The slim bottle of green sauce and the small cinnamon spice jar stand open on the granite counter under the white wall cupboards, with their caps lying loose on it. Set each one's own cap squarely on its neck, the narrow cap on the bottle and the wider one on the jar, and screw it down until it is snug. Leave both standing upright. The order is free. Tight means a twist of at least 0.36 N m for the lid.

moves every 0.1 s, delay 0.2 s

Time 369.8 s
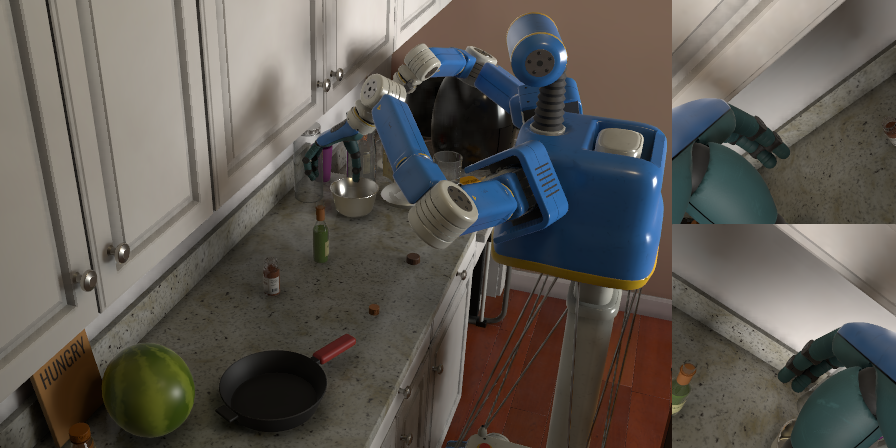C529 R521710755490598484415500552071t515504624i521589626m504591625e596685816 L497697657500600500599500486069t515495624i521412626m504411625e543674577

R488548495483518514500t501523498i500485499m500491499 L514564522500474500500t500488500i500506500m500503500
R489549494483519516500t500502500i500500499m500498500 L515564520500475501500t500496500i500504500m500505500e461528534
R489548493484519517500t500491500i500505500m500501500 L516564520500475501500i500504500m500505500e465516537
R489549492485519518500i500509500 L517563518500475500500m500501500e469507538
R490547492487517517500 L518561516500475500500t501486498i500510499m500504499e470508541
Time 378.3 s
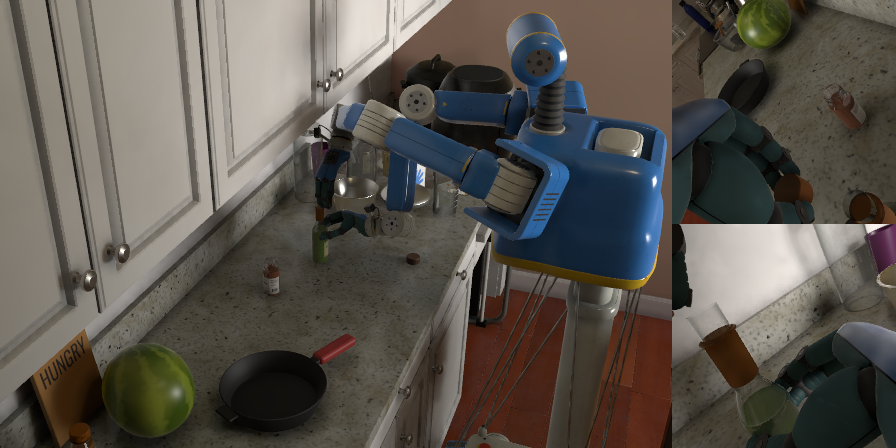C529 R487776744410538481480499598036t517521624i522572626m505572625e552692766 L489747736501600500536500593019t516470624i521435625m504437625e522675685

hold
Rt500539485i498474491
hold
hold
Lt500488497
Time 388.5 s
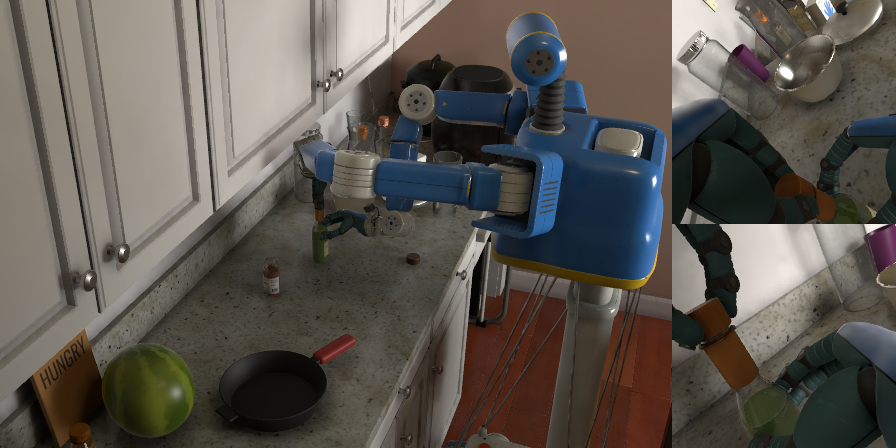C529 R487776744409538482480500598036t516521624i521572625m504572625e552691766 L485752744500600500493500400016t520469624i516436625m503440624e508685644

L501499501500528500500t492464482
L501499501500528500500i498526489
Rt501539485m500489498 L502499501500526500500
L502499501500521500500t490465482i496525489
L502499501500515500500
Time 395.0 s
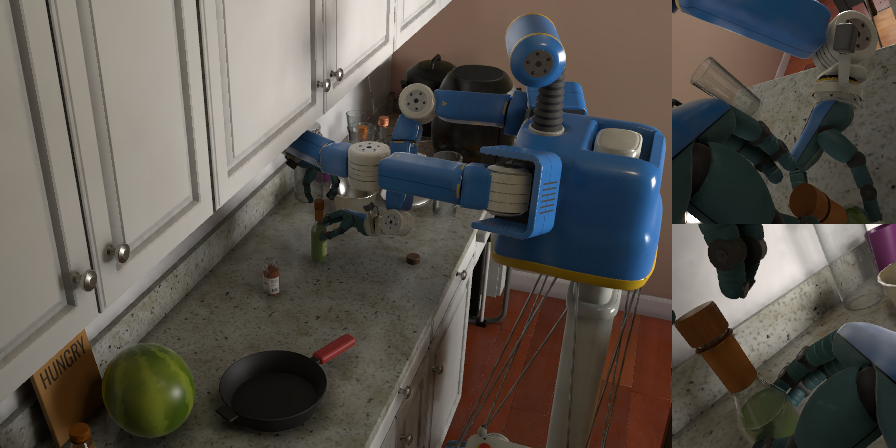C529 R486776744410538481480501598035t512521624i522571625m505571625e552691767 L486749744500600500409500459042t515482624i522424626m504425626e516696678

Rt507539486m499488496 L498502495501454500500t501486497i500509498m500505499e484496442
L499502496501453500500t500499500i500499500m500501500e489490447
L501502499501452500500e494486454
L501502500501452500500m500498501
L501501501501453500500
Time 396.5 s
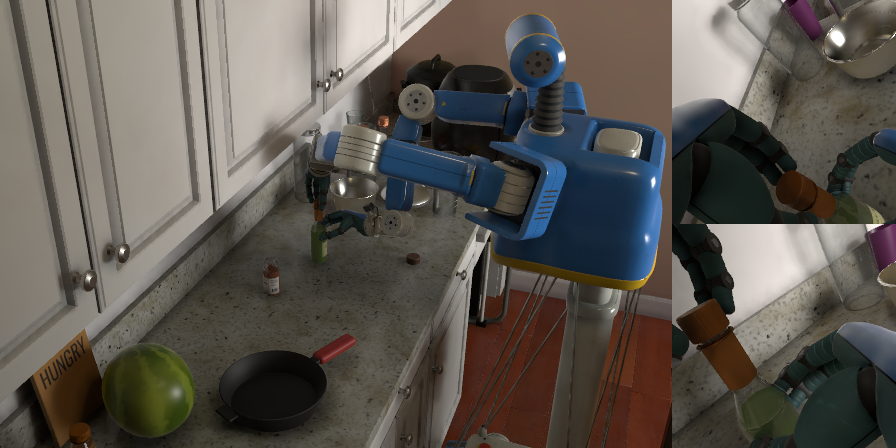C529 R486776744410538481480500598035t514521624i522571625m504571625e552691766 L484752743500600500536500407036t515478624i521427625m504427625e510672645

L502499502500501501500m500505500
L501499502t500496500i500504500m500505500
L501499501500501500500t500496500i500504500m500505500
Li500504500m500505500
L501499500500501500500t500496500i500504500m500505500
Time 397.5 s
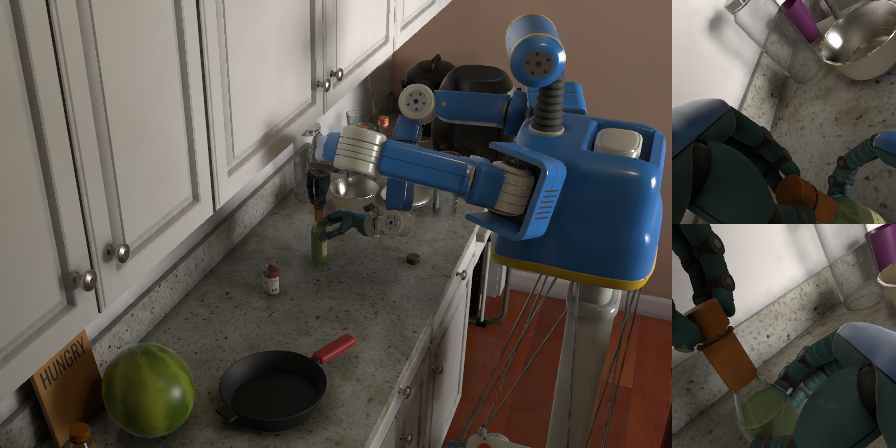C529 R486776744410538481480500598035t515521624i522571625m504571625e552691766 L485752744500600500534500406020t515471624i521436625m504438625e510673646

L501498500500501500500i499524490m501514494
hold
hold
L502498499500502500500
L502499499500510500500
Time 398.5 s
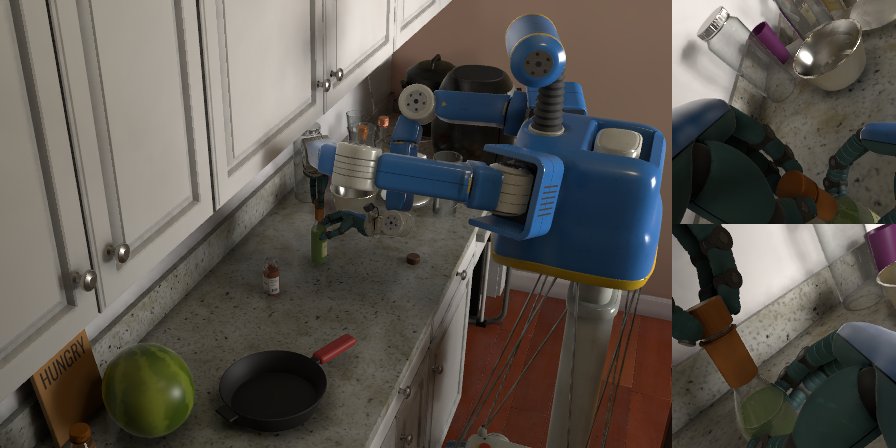C529 R486776744410539482480500598035t516520624i521571625m505570624e552691766 L484752744500600500505500400016t521469624i523435625m504440625e508683643

L503499501500522500500t496465483i497526489m500510495
L502499500500516500500
L502499500500511500500t492466484
L502499500500510500500i489521490m502512494
L502498500500509500500t493470485m503514493
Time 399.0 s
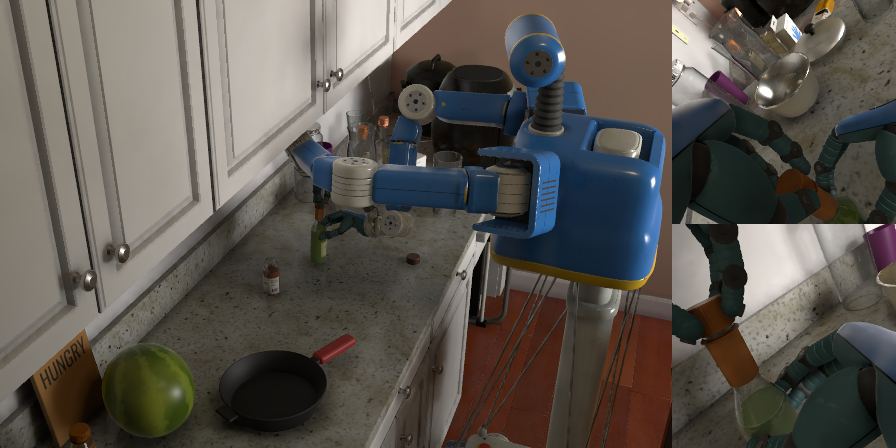C529 R486776744409538482481500598035t517520625i521571625m505570624e552691766 L484752744500600500475500403010t524465623i532440624m502440625e507690646

L502499500500510500500t494473486m504518491
L501499500500510500500t495474487m504518491
L502499500499510500500
Rt501541484m500492498 L501499500499509500500i498521491m502522490
L502499500500509500500i499517493m502522489
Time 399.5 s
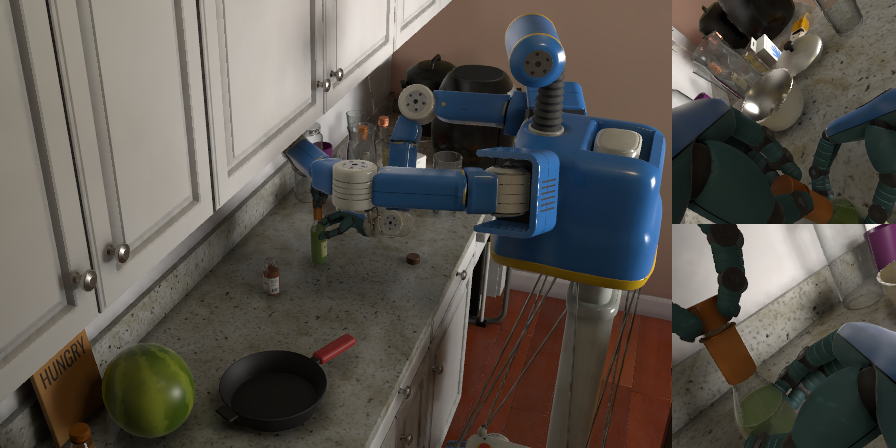C529 R486776744410538482480501598035t518520625i521571625m505569624e552691766 L485752744500600500461500408012t518464623i521440624m503434626e508693649

L501499500500509500500
L501499500500510500500
L501499500500516500500e504502519
L501499500500522500500t497471486i500516493m504522489
L501499501500526501500
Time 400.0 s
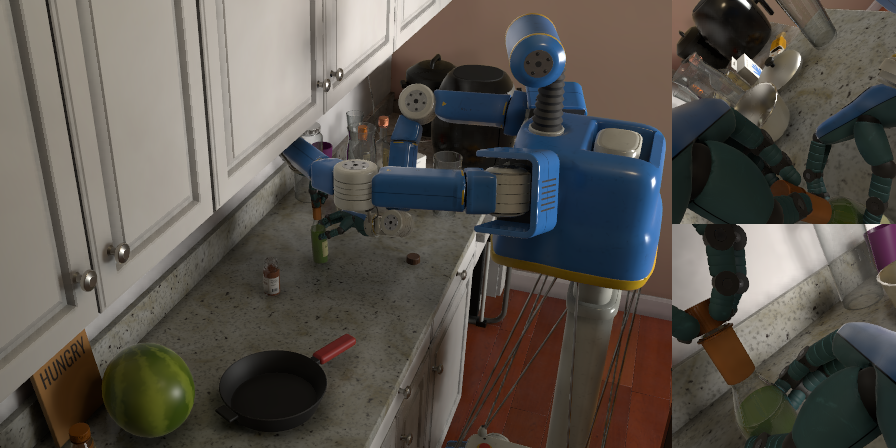C529 R486776744410539481480501598035t518520625i521571625m504570624e552691766 L485752744500600500448500415011t518464623i520442623m501436626e508695653

Rt501540485 L502499501500527501500
L502499501500527500500t493472486m506521489
L502499500499527500500
L502499500499523500500t498471485i501518492m506512494
L502498500500517501500t498470484i501519491m506514494
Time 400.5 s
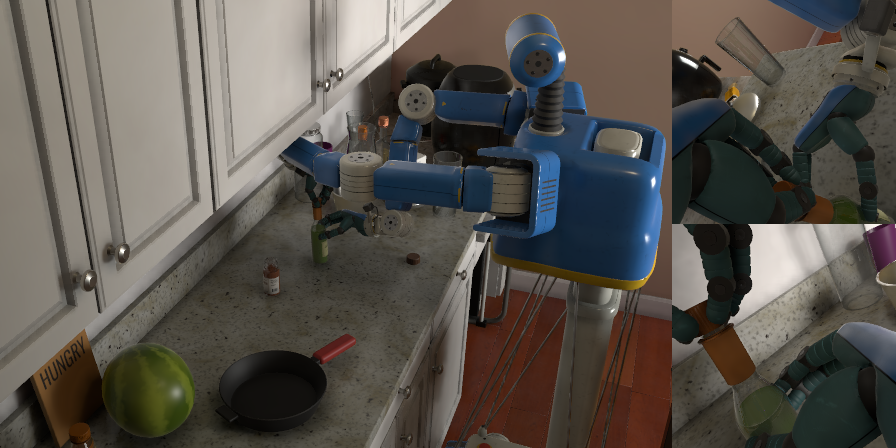C529 R486776744410539482480501598035t518520625i521571625m504570624e552691766 L484752744500600500418500442007t523462622i519442623m499439625e512697667

L502498500500509501500
Rt499539485 L502498498500504501500t497478488i498515493m501511496
hold
Lt498479488i495518492m500507497
Lt499479489i498521491
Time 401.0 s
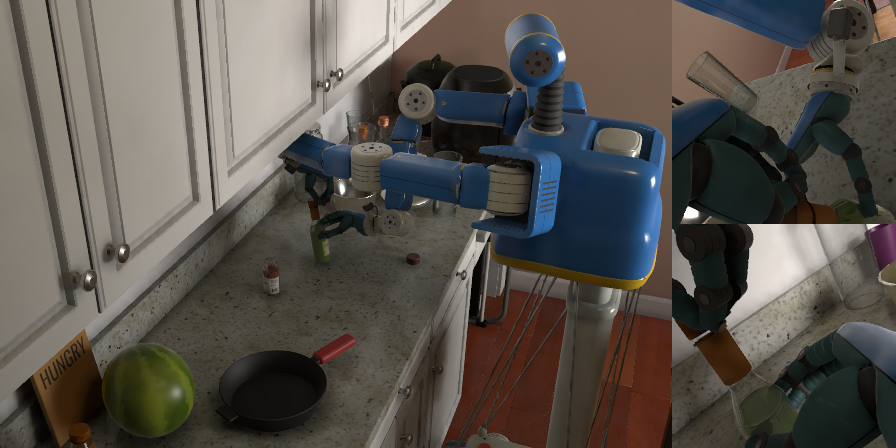C529 R486776744410538481480501598035t518520625i521572625m504570624e552691766 L485752744500600500408500460000t522452619i523444623m504449622e518698681

L501495499i498522490m501505498
L501490499t499479488m500505498
L501484499t499478487i497523489m500505498
L501482498m500505498
L502486498i497524489
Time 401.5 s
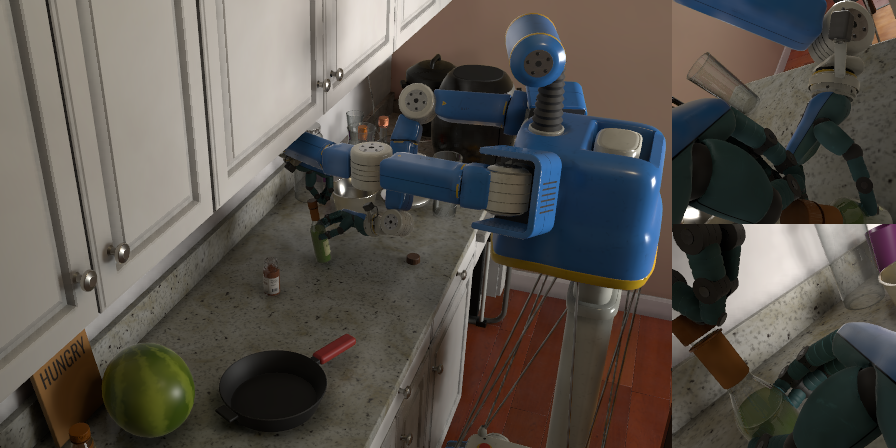C529 R486776744410539481480501598036t515521624i522572625m504571624e552691766 L485750744500600500408500460000t520450619i522443624m504453621e518696681

L502492499i499525488
Lt501479487m500501500
L501499499t496508505i500504500m499492506
Lt496509505i500503501
hold
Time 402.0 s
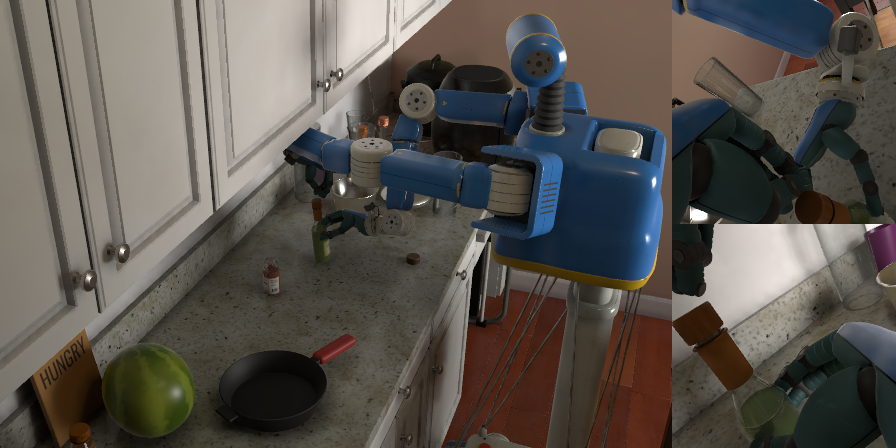C529 R487776744410539481480501598035t514521624i522572625m504571625e552691767 L485746744499600500409499460000t519449619i522443625m505457619e517695680

R500499499 Li500506500m500498502
Lt500490495i499509496m501504498
R500499500 Lt502475488i498518491m501509495
Lt505465479i497524486m501513493
Rt505539485m500488497 Li497523487
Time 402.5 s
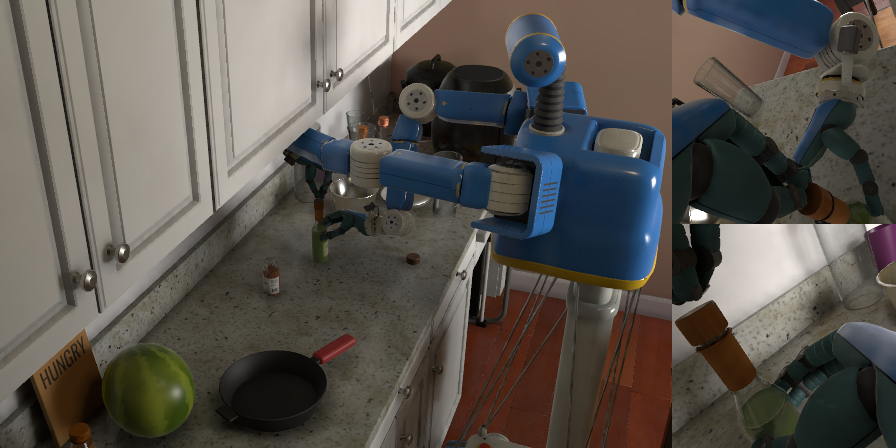C529 R487776744410539481480501598035t513521624i522572625m504572625e552691766 L485746744500600500408499460000t515456623i522448626m504451625e517695680

Lt505471481i496521488m501510494
Lt503480487i498515492m500504496
Lt501504498i501496499m499489501
Lt500528502i502481502m500475503
Rt506539485 Lt500534503i504479502m499477503
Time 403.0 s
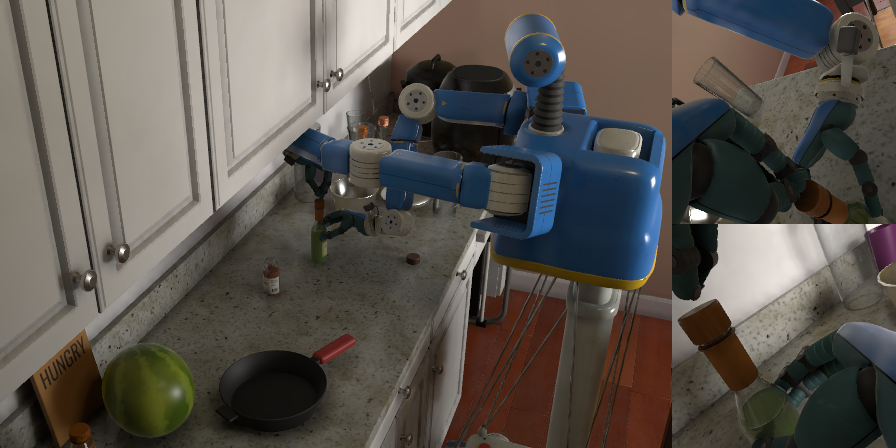C529 R486776744410538481480501598035t513521624i522572625m504572625e552691767 L484746744500600500408500460000t513451620i518446625m503453623e517695680

Lt499529504i502480502m501483502
Lt500514501i500490500m501490500
L502498499
Lt501500500i500500499
Lt501500501m500499500
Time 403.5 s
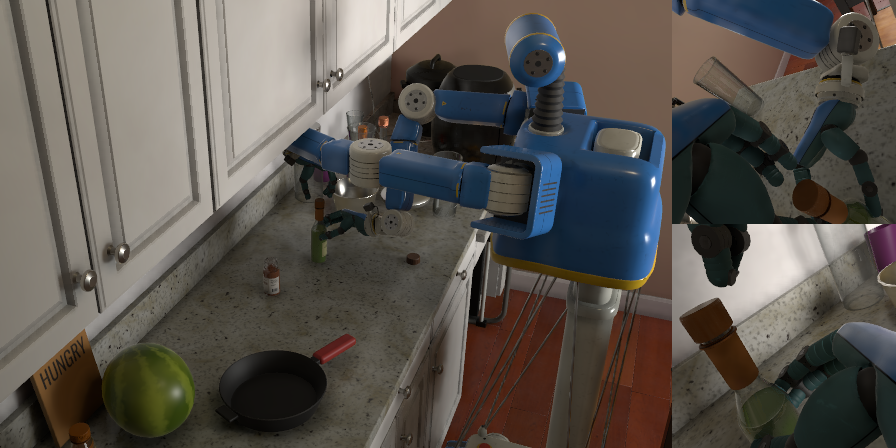C529 R486776744410538481480501598035t514521624i522572625m504571625e552691766 L484746744500600500408500460043t514483623i522423627m504426626e517695680

Lt501499501
Rt506539485
Li499501500
hold
Lt500499500
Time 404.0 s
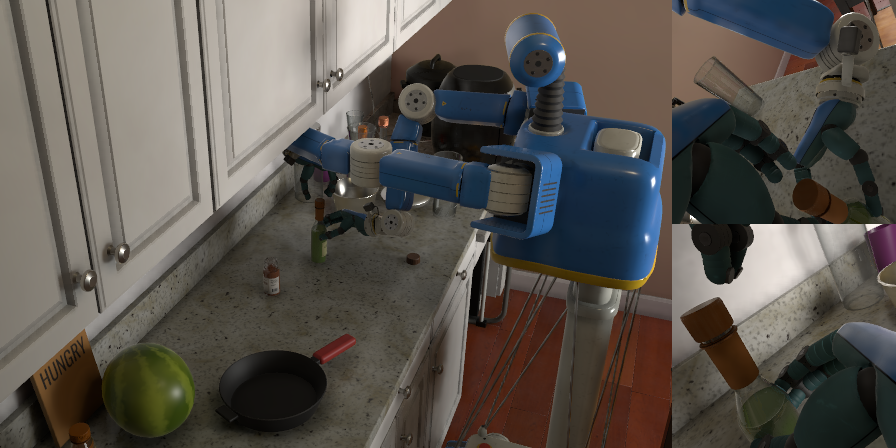C529 R486776744410538481480501598035t514521624i522572625m504571625e552691766 L484746744500600500408500460044t515483624i522423626m504424626e517695680

hold
L504498498
hold
hold
hold
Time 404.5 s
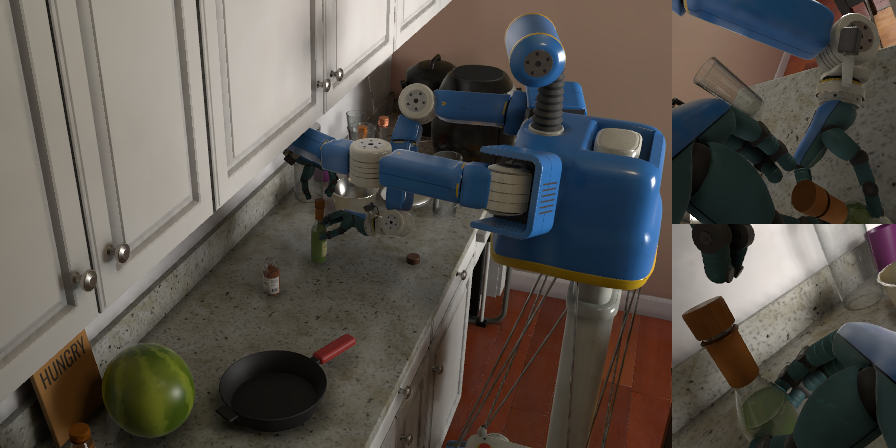C529 R486776744410538481480501598035t515521624i521572625m504571625e552691766 L485746744500600500408499460042t515482624i521424626m504424626e517695680

hold
R501501500
R501503500
R502503500501500500500
hold
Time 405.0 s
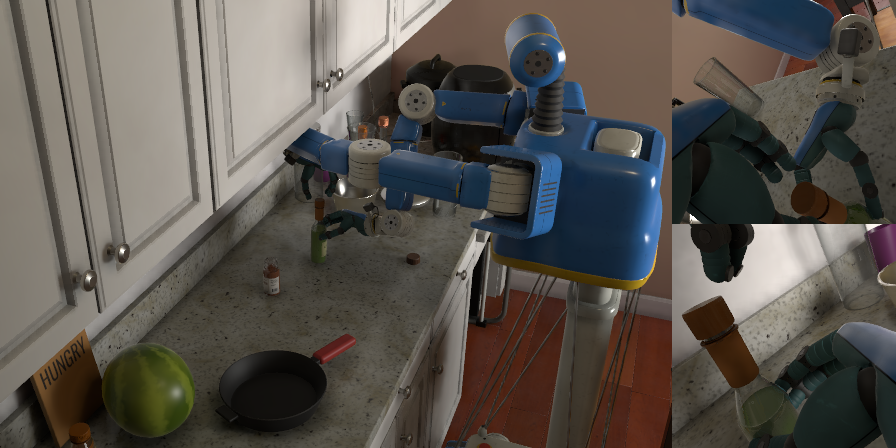C529 R486776744409538481480501598035t516521624i522572625m504571625e552692766 L485746744500600500408500460042t515482624i521424626m504424626e517695679

hold
R501502499
hold
L501500500500493500500t500498500i500504499m500502499
L502502500500481500500t501490499i500509499m500505499
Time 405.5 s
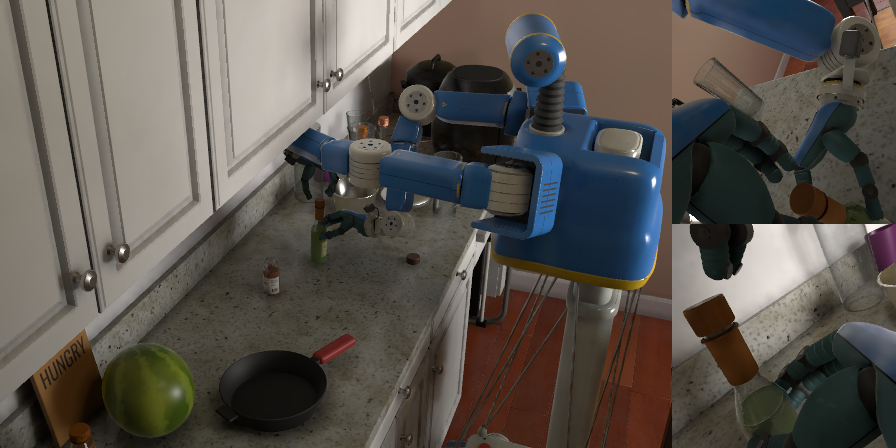C529 R486776744409538482480500598035t517521624i522572625m504571625e552692766 L485746744500600500408499460042t515482624i521424626m504424626e517695679

L501503499500469500500t500497500i500504499m500502499
L501504499501461500500i500499500m500502500
L500504499501456500500i500497501e485497444
L501505500501453500500e490492448
R502502500 L501505500501452500500e494486454
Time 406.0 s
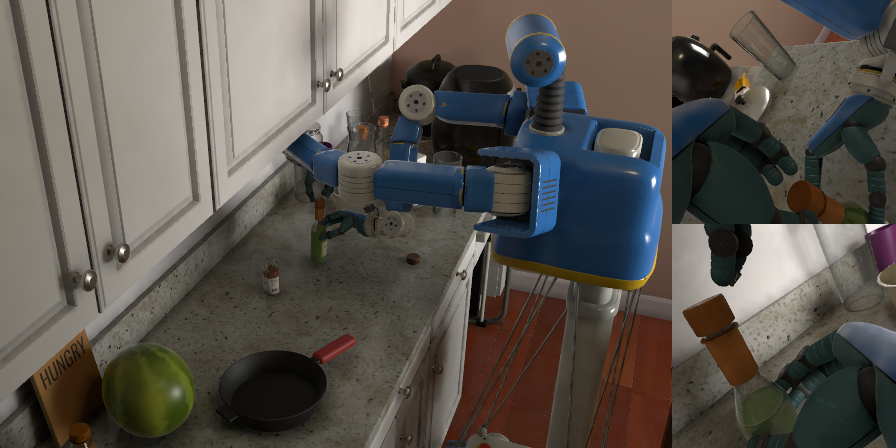C529 R486776744409538482480499598035t517521624i522572625m504571625e552692766 L485748744499600499436499423035t515478624i521428625m504428625e509696658

L501505501501452500500e497478466
L501505501501453500500
L501504501501456500500i500500499e503461490
L502504501501460500500e506457502
L501503501501467499500e507462509
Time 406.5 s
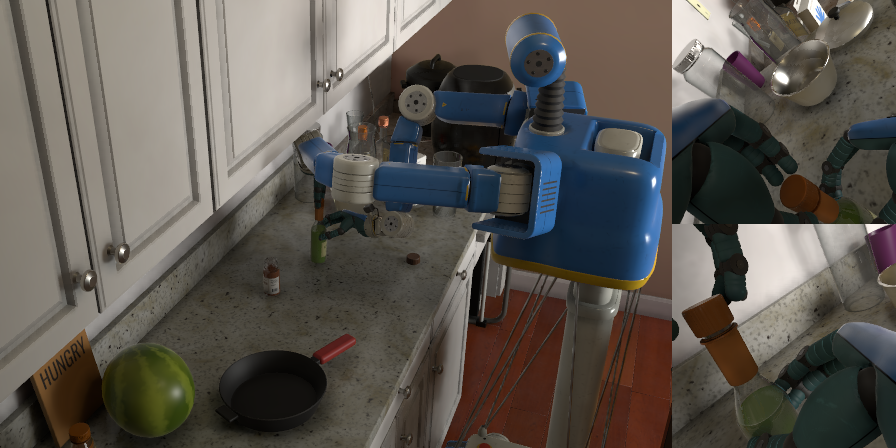C529 R486776744409538482480499598035t517521624i522572625m504571625e552692766 L485751744499600499506499400035t515478624i521428626m504428625e508684643

L501501501501480499500
hold
hold
hold
hold
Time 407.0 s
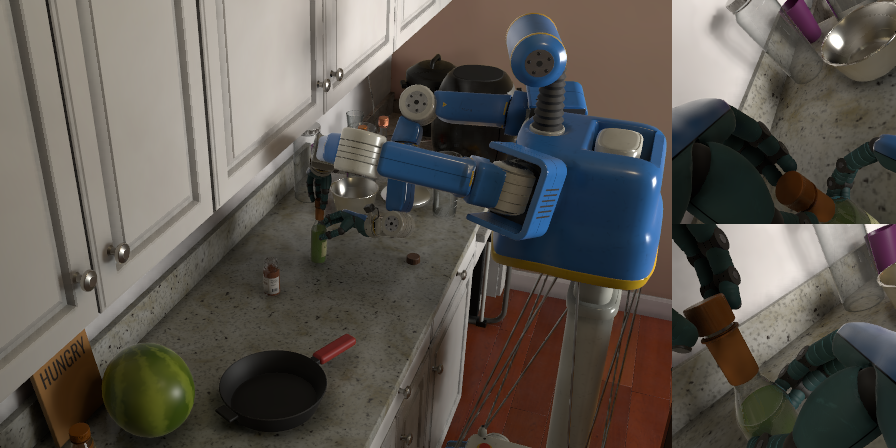C529 R486776744409538482480499598035t517521624i522572625m504571625e552692766 L485752744500600500535500406035t515478624i521428625m504428625e510673645

hold
L500500502
L499500502
hold
hold
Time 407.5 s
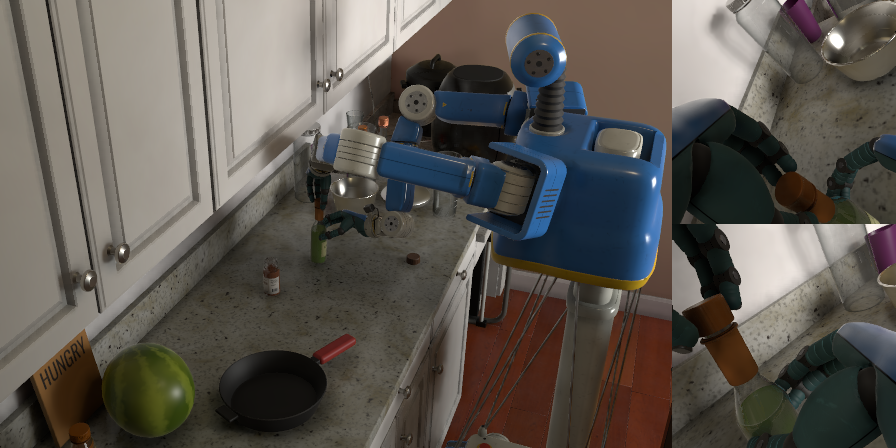C529 R486776744409538482480499598035t517521624i522572625m504571625e552692766 L485752744500600500535500406035t515478624i521428625m504428625e510673646

hold
L501499501t500496500i500504500m500504500
Rt502539485m500490497
Lm500504500
L501499501500501500500t500497500i500504500m500505500
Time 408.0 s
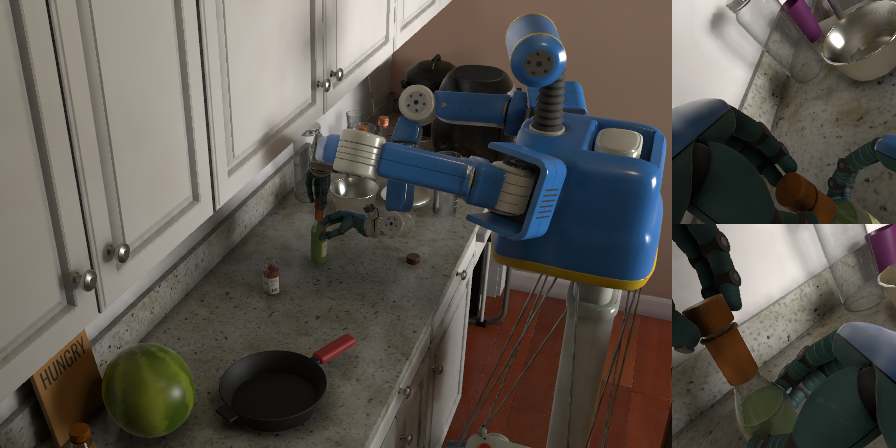C529 R486776744409538482480499598035t517521624i522572625m504571625e552692766 L485752744500600500535500406032t515477624i521429625m504430625e510674646

Lt500497500
L501499500500501500500t500497500i500504500m500505500
Lt500502500i500504500m500505500
L501499500500501500500t500502500m500505500
Li500499500m500505500
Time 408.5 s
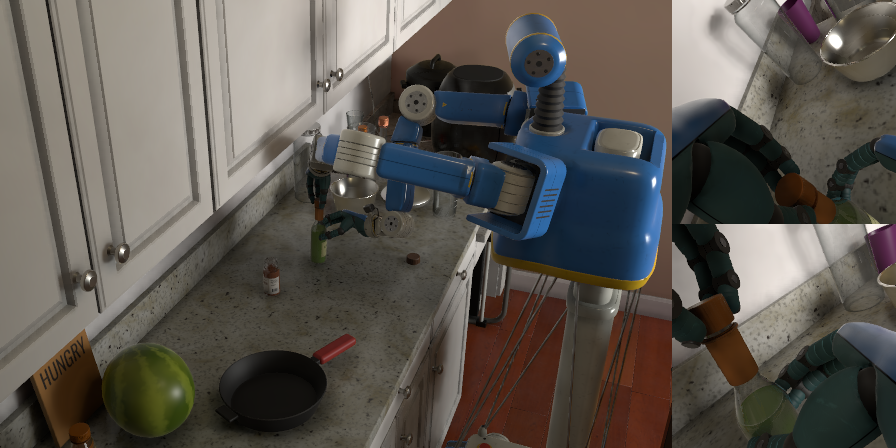C529 R486776744409538482480499598035t516521624i522572625m504571625e552692766 L485752744500600500534500406023t515473624i521434625m504436625e510674646

L501499501500501500500m500505500
Lt500493499i500504499m500501499
L501500501500501500500t501483496i500511497m501504497
Lt502481495i499513496m501504497
Lt502481494i499512496m501506497
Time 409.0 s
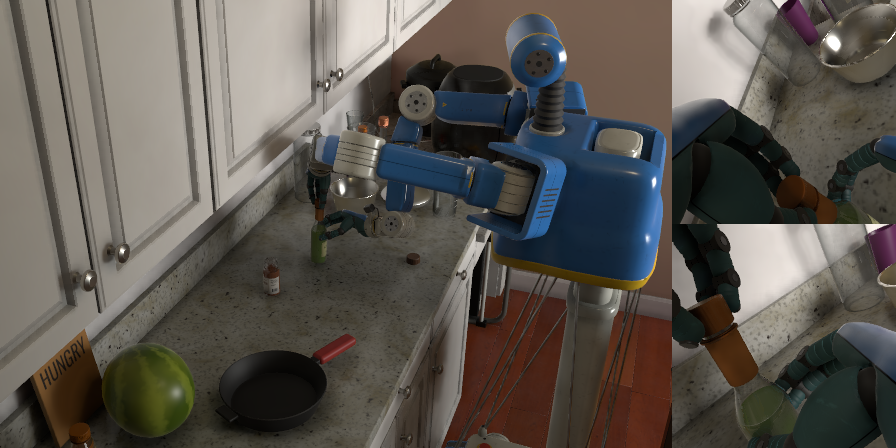C529 R486776744409538482480499598035t516521624i522572625m504571625e552692766 L485752745500600500533500406021t515474624i521436625m504440625e509675646

L501499500500501500500t502478493i499514495m500508497
L501499500500503500500t503475491i499517494m500509496
L501499500500510500500
L500499500500519500500
L500499500500525500500
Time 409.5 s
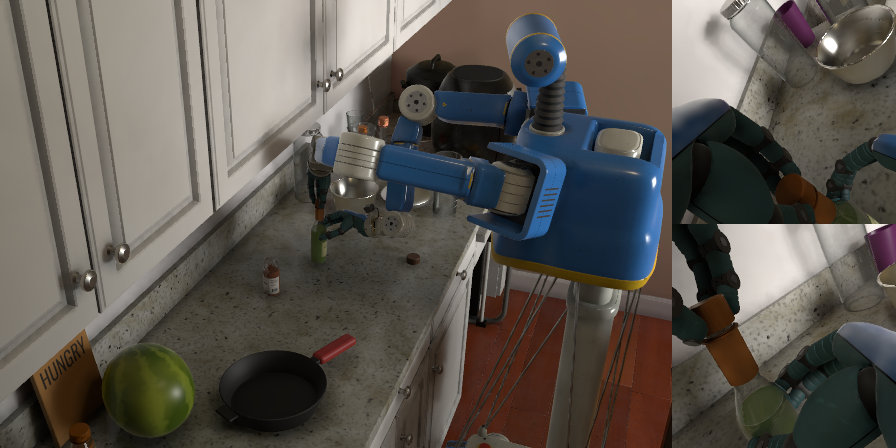C529 R486776744409538482480500598035t516521624i522572625m504571625e552692766 L485752745500600500528500404017t516472624i521437625m504441625e509676645

L500499500500527500500
L501499501500528500500t499476492m501507497
L502499501500528500500t497473490i500521492m501508497
L502499501500528501500t496469487i500523490m501508496e500520515
L502499501500528501500t495466485i500526489m501509496
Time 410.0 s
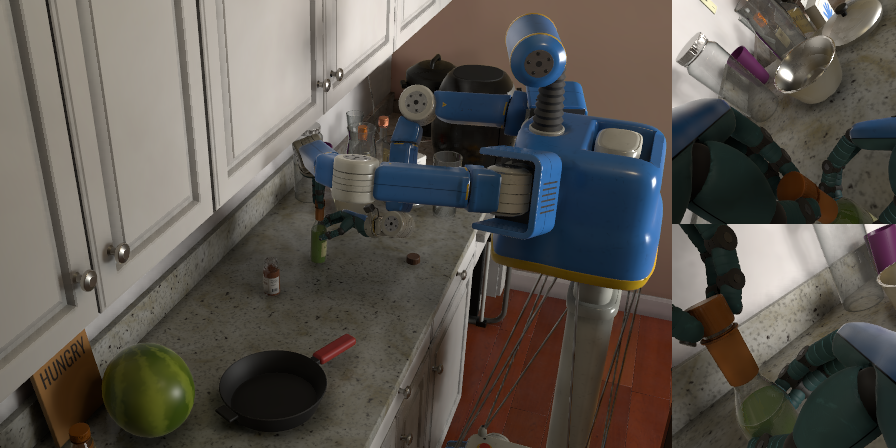C529 R486776744409538482480499598035t516521624i522571625m504571625e552692766 L485752744500600500492500400016t521471624i520437625m504443624e508687644

L501499501500528500500t493467485
L501500501500527500500t492467485i501527488m501507496
Rt501540484 L501500500499522500500t490468485
L502499500499516501500
L502499500499511500500t486469486i505529487m501505497
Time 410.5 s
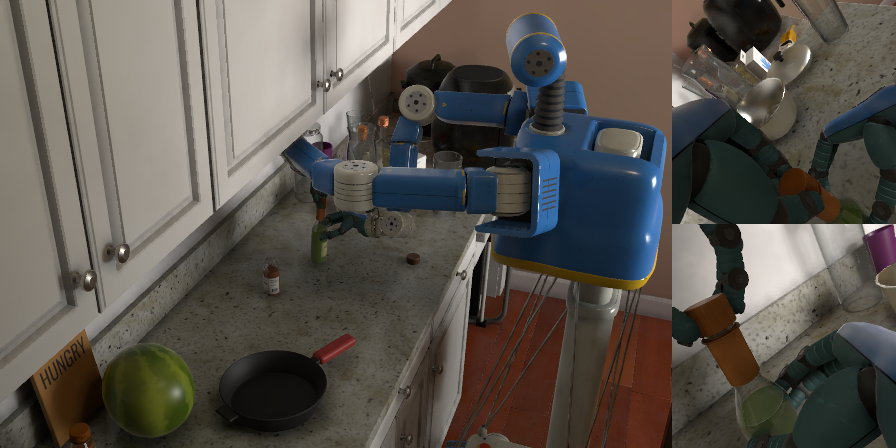C529 R487776744409538482481499598035t516520624i522571625m504570625e552692766 L485752745500600501449501414012t526468623i515436625m504446623e508696654

L501499500500510500500
L501499500500510500500t483470486m501504498
L501499499500510501500
R500499500500500500500 L501499500500498500500t481469485i503529487
hold
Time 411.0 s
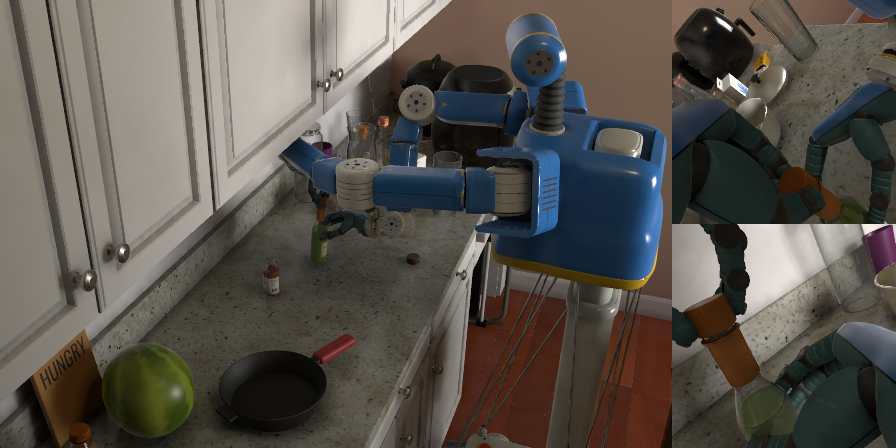C529 R487776744409538483481499598035t516520625i521571625m504570624e552692766 L485752745500600501436501423012t527468623i517436625m504447623e509698659

Li503528488
Li501530487
hold
L501499500499500500500t488479492i503522492m500502499
R501500500499498500500 L501499500499497500500t497495499i501505499m500501500
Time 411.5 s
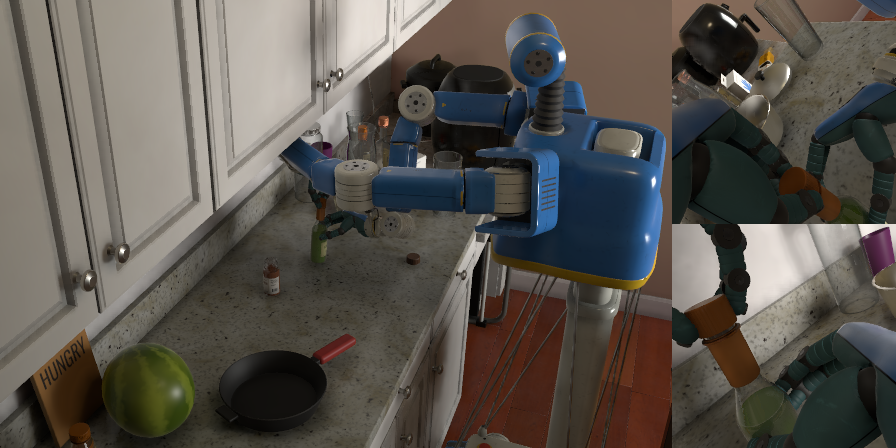C529 R487776744409538484482499598035t516520625i521571625m504570624e552692766 L485752745500600501441501420013t526468623i517435625m504446623e509698657

R500501500 L501498500499494501500t500502500i500499500m500499500
L502498499499492501500t500503500i499496500m500496500
L502498499499493501500t498506500i500494499m500490500
L502498500500496500500t492509501i501491500m500486501
R500502500 Lt491507501i502495500m501482501
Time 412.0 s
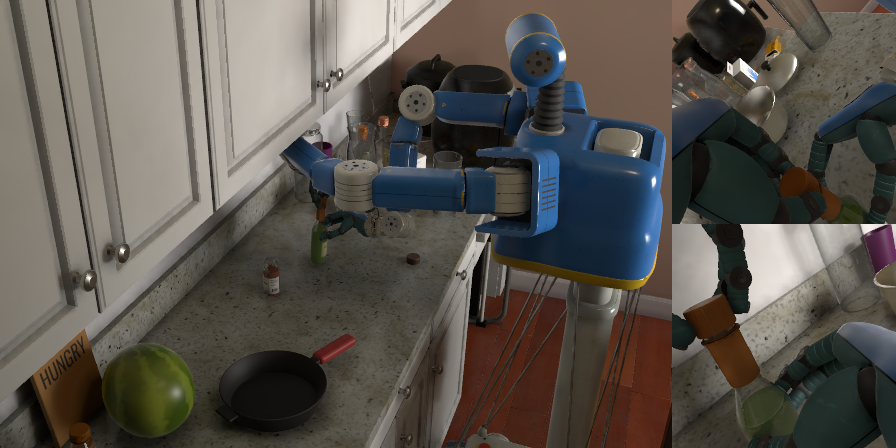C529 R487776744409538483481500598035t515520624i521571625m504570625e552692766 L485752745500600500448499414020t526472623i519431625m504442623e508697654

Lt492504501i502500500m500489501
Lt495501501m500496501
R501499500500500500500 Li501503500m500501501
Lt498499500
hold
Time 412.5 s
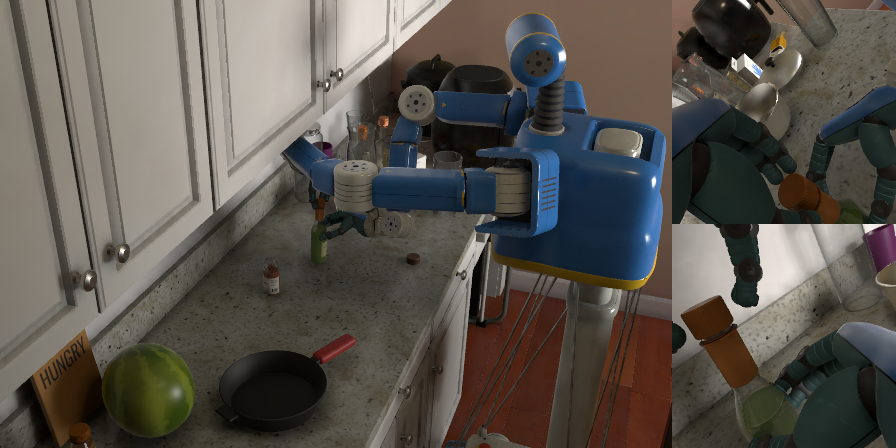C529 R486776744409538482481500598035t515520624i522571625m504570625e552692766 L485752745500600500449500414036t516479625i521428625m504428625e508696654

hold
hold
R501499500
hold
hold
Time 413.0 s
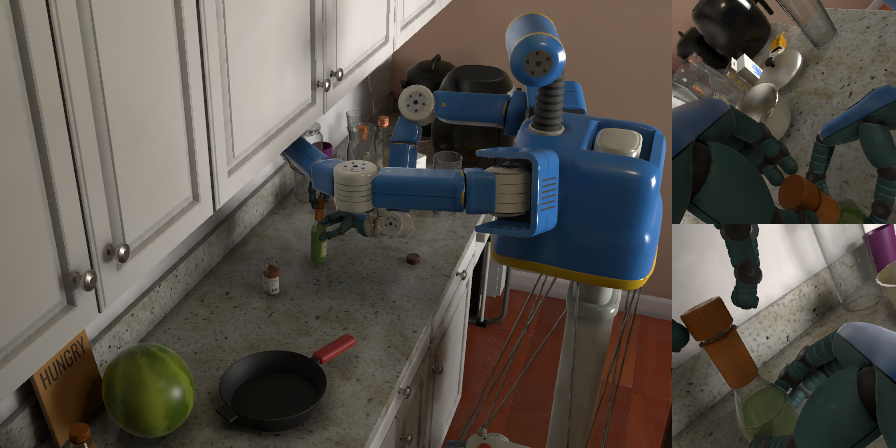C529 R486776744409538482481500598035t515520624i521571625m504571625e552692766 L485752745500600500449500414034t515477624i521429625m504428625e508697654

hold
hold
hold
hold
hold
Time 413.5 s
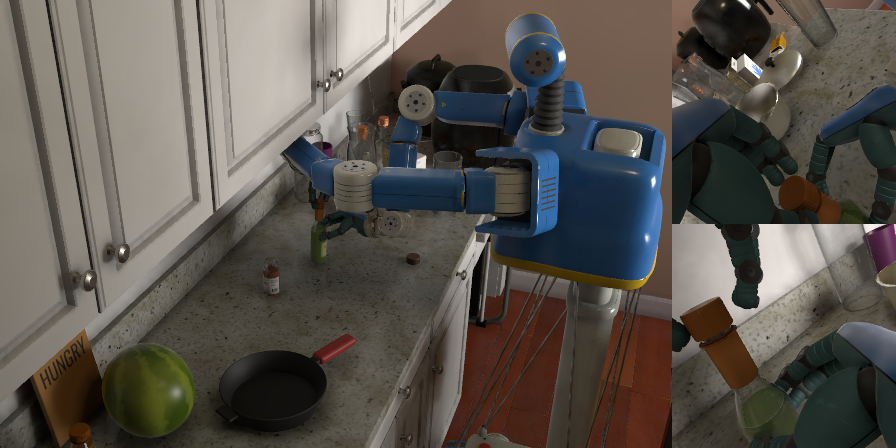C529 R486776744409538482481500598035t515520624i521571625m504571625e552692766 L485752745500600500449500414034t515477624i521429625m504428625e508696654

R502500501t501529491i499482495m501493498 L494491502500494500500t500507500i500493500m500493500
R502501501499500499500t500509499i500495499m500498500 L486486502500487500500t500514500i500486500m500486500
Rt500499500i500501500m500501500 L473491493500477500500
R503500501t500497500i500503500m500503500 L466505478500470499500
R507500501t499495499i500505500m500505500 L469512458499466495500e497498456
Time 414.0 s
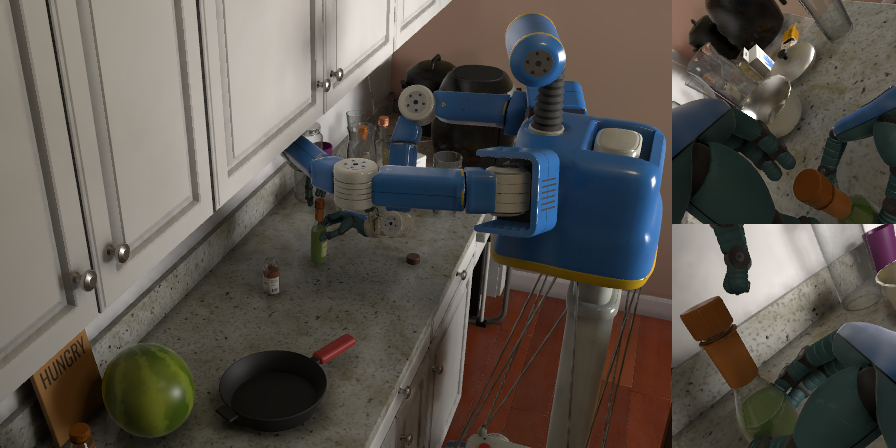C529 R486776744409538482481501598037t515519625i522572625m505571625e552692766 L482749745500600500458500409051t515486625i521420626m504419625e508695654

R513498502t499485499i499517500m500517500 L479511443499465490500e499494443
R524495504502498495500t500488499i499514500m500512500 L490507436500466483500e502496440
R536492507503495489500t500493500i499507500 L496505436502467477500e507502441
R546489508505491480500t501500500 L498505438506469474500e510508445
R552489509507489474500i500498500 L497505440508470473500
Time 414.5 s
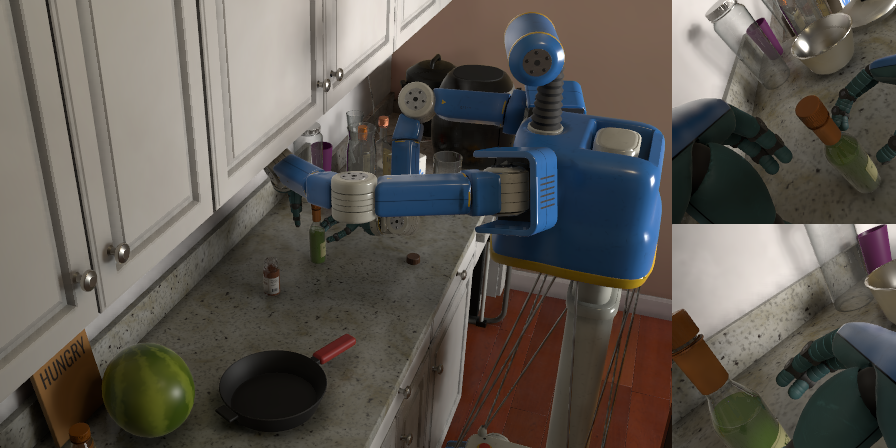C529 R494776746413544480478500598065t515506624i521587625m504586625e553687769 L471754721519598503516500401062t515491624i521415625m504415625e508693628

R556493504510487469500t500502500 L496509439511470473500
R556500497512486468500 L494513440513469475500
R555505491513486469500e505463483 L489520443516469477500
R555507488514486470500e501469474 L483527449518469478500
R555508489516486470500e499473466 L475536464521470480500e522556481
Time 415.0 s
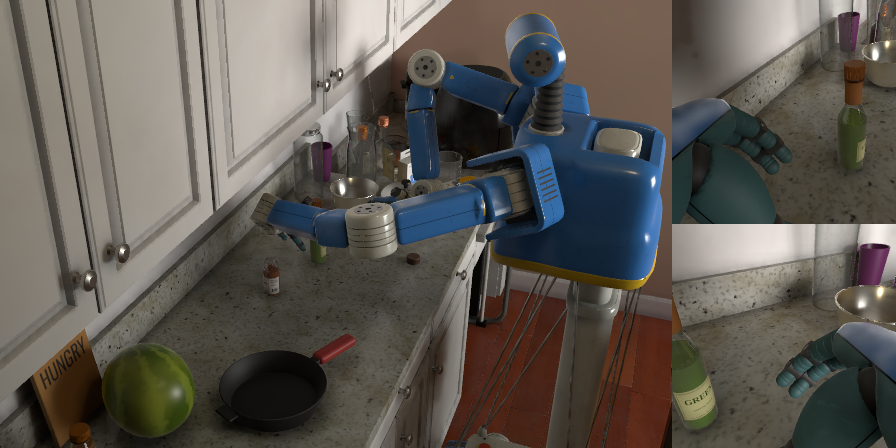C529 R520776746446581476460500591063t515508624i521586625m505586625e558667771 L469758695547580537561500421062t515491624i521415625m504415625e518700602

R554507490516486471500e498479463 L470542480522470483500e521572496
R549507492516487474500 L469545493522472486500e520580512
R543506494514489478500 L470542499520475488500e519573524
R532508496512492483500 L475534502515484493500e510556533
R522509498508496488500 L481526503508492496500e501537536
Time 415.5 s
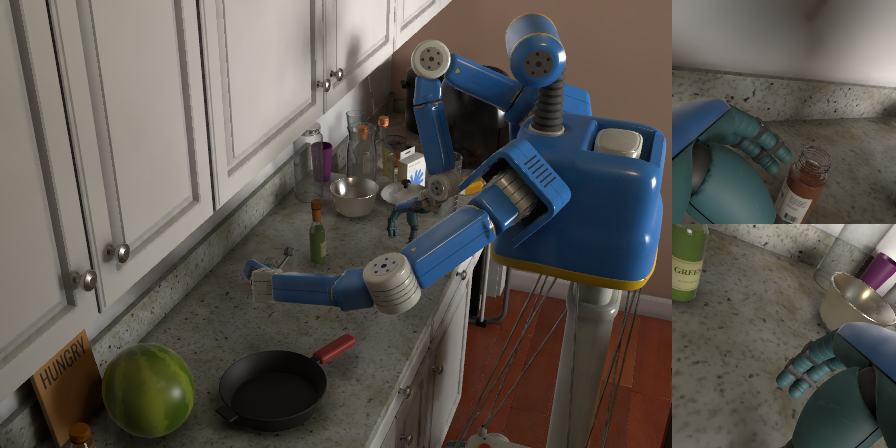C529 R545780741490599492441501581063t515508624i521586625m505586625e557657754 L454776686538547580590500457062t515491624i521415625m504414625e527730600

R511507499505498494500 L489514504503498499500
hold
hold
R502499500
hold
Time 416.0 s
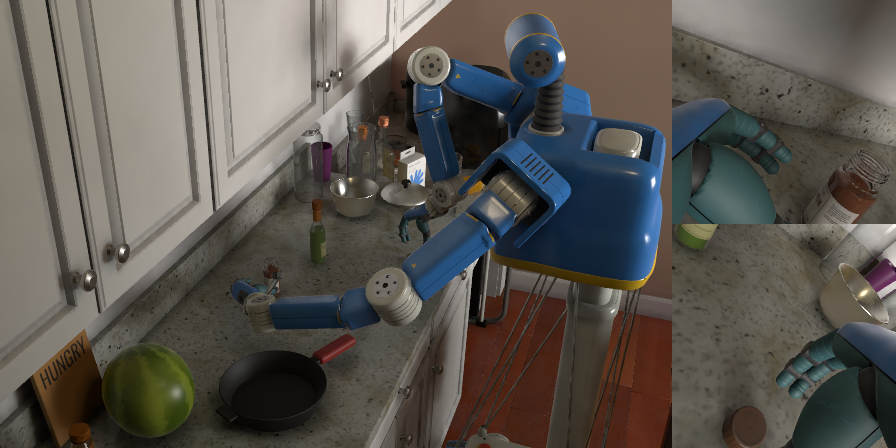C529 R551783741501600500438501579063t515508624i521586625m505586625e555659748 L448783686534539585593499463062t515491624i521415625m504414625e528739609

hold
hold
L502498502
L502497502
hold
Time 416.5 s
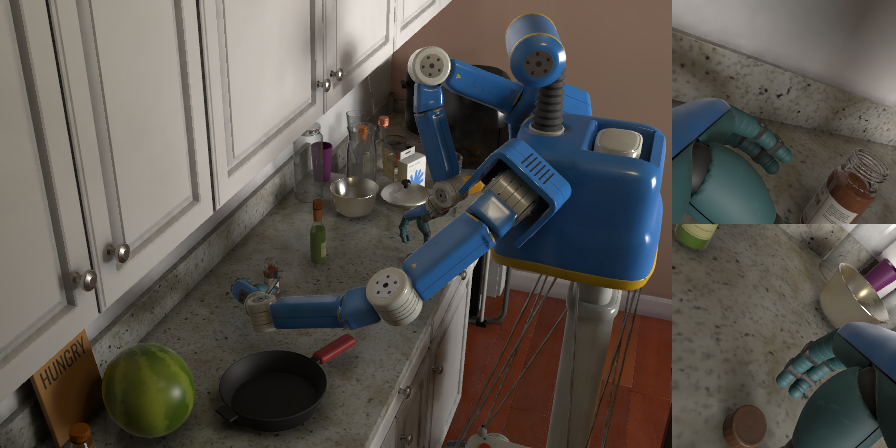C529 R551783741500600500438501579063t515508624i521586625m505586625e555659748 L449783686534539585593499463062t515491624i521415625m504414625e528739609

hold
L502498500
hold
R501501501t500506500i500495500m500495500 L502499503t500496500i500502500m500501500
R500505501e497508507 L504499509500500501500t500486499i500508499m500504499
